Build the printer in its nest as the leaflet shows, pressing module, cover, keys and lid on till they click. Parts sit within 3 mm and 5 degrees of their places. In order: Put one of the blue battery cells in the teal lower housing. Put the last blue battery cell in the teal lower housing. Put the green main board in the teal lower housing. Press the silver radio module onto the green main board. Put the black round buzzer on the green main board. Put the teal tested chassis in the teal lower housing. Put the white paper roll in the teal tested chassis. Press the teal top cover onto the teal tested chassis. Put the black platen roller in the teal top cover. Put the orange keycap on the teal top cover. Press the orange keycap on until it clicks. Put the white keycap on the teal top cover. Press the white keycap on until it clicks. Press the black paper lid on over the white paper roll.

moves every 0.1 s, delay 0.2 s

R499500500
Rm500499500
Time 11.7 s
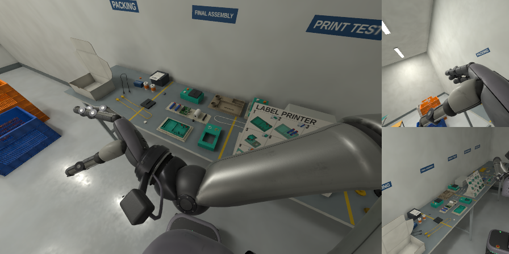C550 R456542285401503490489463592080t513490603i518589604m503590605r489590602e568522267

Ri498500500m500484499r500491501
Ri496500500m500463488r500464495
Ri496500500m501454468r502447472
Rm502466464r502458456
Rm501485474r502483465
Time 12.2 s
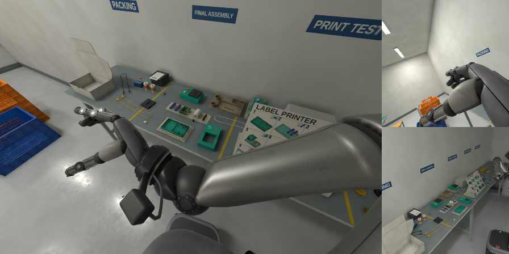C550 R455542285401503490489463592068t513490603i514589604m504551591r489551595e568522267

Rm501496489r501497483
Rm500499494r500499494
Rm500500496r500500495
B501503499
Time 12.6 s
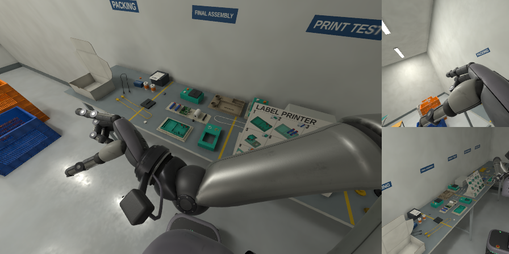C550 R455542285401503490489463592060t513489603i513588604m505536565r492533559e568522267

B503510497
B506519495
B508529493
B511539490
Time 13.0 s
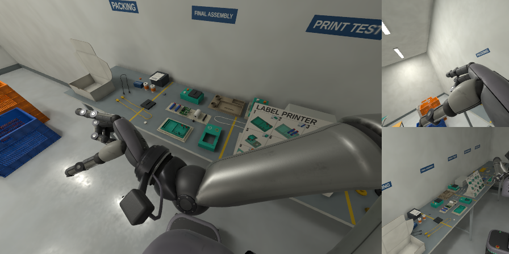C550 R455542285401503490489463592060t513489603i513588604m505537563r491534555e568522268

B514547487
B516553486
B518558485
B519563483
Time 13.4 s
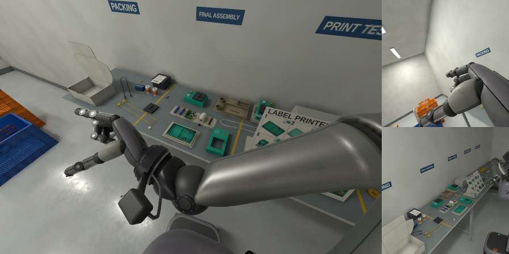C550 R455542286401503490489463592060t513489603i513588604m505537562r492534555e567522268

B520565482
B520566482
B520566483
B519564483
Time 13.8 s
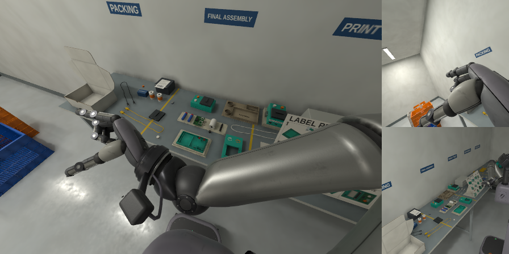C550 R455542285401503490489463592060t513489603i513588604m505537562r492534555e568522267

B518561484
B517556485
B515549487
B512542489
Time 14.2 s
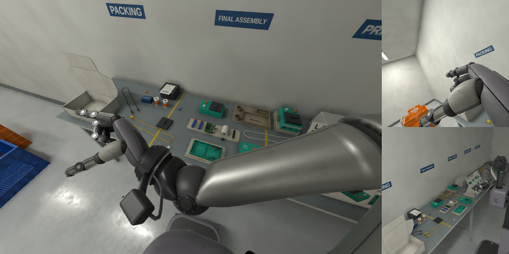C550 R456542285401503490489463592060t513489603i513588604m505537562r492534555e569522267

B510534491
B507525493
B505515496
hold
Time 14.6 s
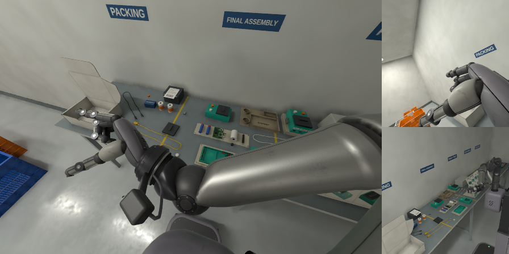C550 R456542285401503490489463592060t513489603i513588604m505537562r492534555e570522266

hold
hold
hold
hold
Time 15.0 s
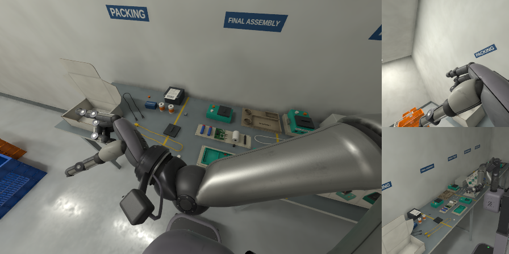C550 R455542285401503490489463592060t513489603i513588604m505537562r492534555e568522267

hold
hold
hold
hold
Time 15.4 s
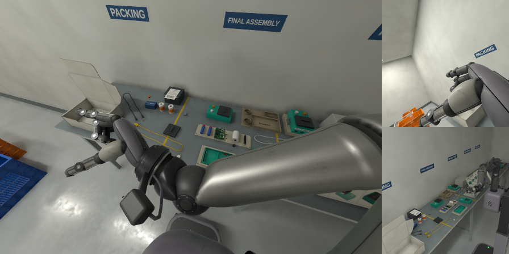C550 R455542285401503490489463592060t513489603i513588604m505537562r492534555e568522267

R499499500501499499500
R499497499504497498500e505505503
R499495499509495496500e511511506
R500493500514493495500e516518509
R503493503519491492500e521524510
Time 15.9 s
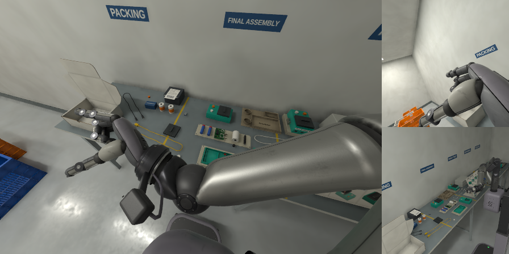C550 R455542285401505488487460591060t513489603i513588604m505537562r492534555e570523268

R507496507525491489500e526531512
R514501514531492486500e530537511
R521510525536495483500e532544510
R530521537539499479500e533549506
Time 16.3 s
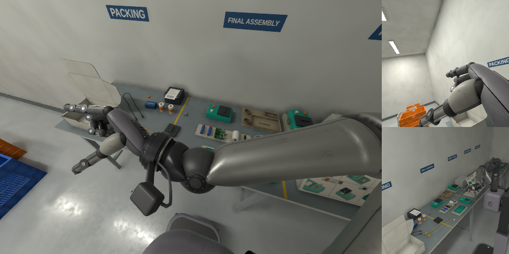C550 R457540286404520481473442576060t513489603i513588604m505537562r492534555e578533272

R539535550541503475500
R549550561541506469500
R560564570538509464500e529551491
R572576573533511459500e527550486
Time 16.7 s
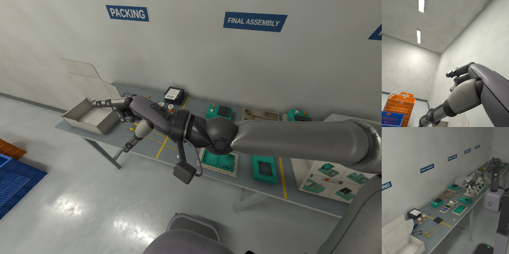C550 R466548297412546493456424547060t513489603i513588604m505537562r492534555e587546273

R583583570527512456500e524548482
R592586562520512454500e520540479
R595584549513511454500e517534479
R593578535507509457500
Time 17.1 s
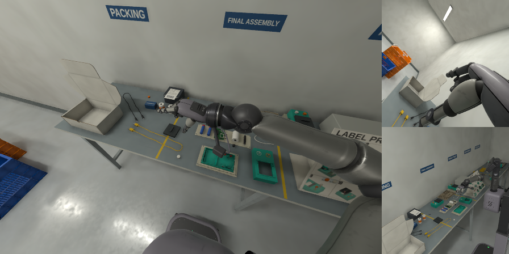C550 R496578326449580532422441523060t513489603i513588604m505537562r492534555e599569267

R585566522502507462500
R571553512499505469500
R552537505498504477500
R531522501498503486500
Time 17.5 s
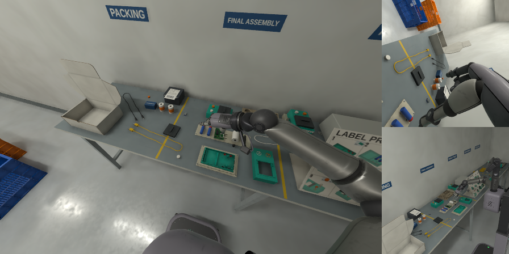C550 R530605339497591542406483529060t513489603i513588604m505537562r492534555e603573259

R514509500
hold
R499499500500500499500
hold
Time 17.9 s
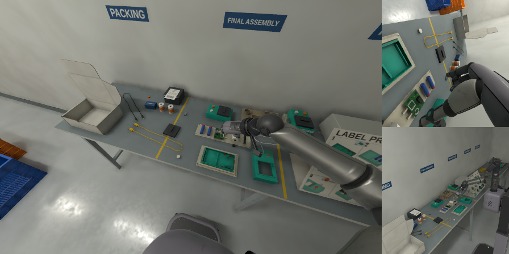C550 R542613339513591540405500532060t513489603i513588604m505537562r492534555e604573258

hold
hold
hold
R498499499
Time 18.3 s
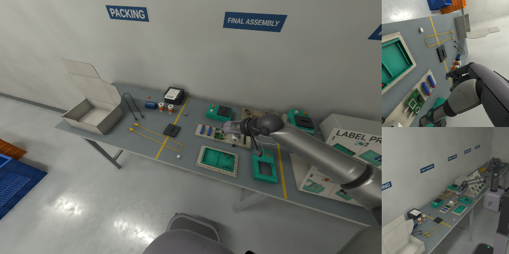C550 R542613339513591540405500532060t513489603i513588604m505537562r492534555e604573258

hold
R498499499
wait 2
R498488501t500505501i499495501
R496479504t500512501i499488501
R487485518t500514501i500488500
R478502533t500512500i500492499
